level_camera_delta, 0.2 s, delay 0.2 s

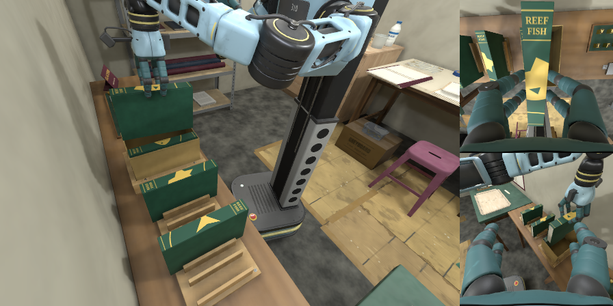R -24 134 680, -7 43 -90, -100 -1 7, 112, tips 19 -66 131, 19 66 131, -19 66 131, -19 -66 131. L -180 252 506, -5 100 -4, -46 1 89, 26, tips 19 21 130, 19 -21 131, -19 -21 131, -19 21 131. Base. Camera 556, 4 68 74, 100 -6 0

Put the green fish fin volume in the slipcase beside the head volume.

R500500500500500500500 L497498506500494501485t500477490i500534483m500534482r500467484 B500500500
